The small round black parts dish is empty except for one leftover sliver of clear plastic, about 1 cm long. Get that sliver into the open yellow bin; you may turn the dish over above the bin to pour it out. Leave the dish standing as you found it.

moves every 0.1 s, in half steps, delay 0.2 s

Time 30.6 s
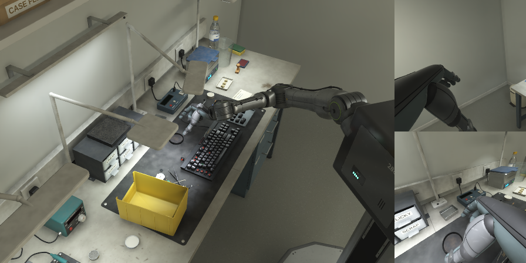C543 R496798586438578489481499598069t518497648i517614650m507552587r488549575l474547567e609768604 L610684331459591493550529581114t518513647i525376648m505376649r485375645l467377622e728640327

Rl500500502
Rl501500502
hold
hold
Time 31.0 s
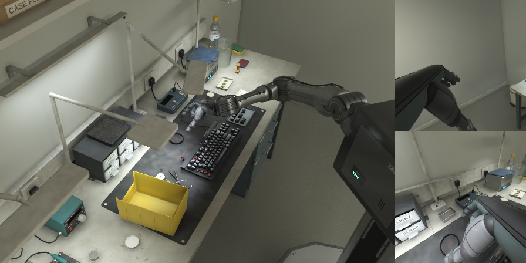C543 R499794587438578488481500598069t518497648i517614650m507552588r488548578l474547570e611760609 L610684330459591493550529581114t518513647i525376648m505376649r485375645l467377622e728640327

Rl500499501
hold
R504498497
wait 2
R502496498
hold
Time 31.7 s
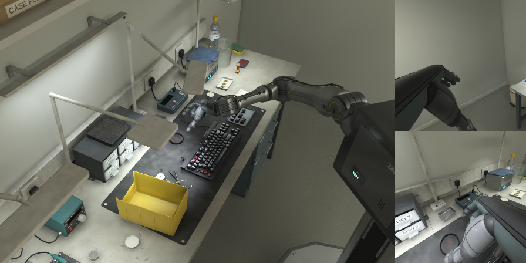C543 R499794586438578488481500598069t518497648i517614650m507552588r488548578l474546571e611760609 L610684331459591493550529581114t518513647i525376648m505376649r485375645l467377622e728640327

hold
hold
hold
hold
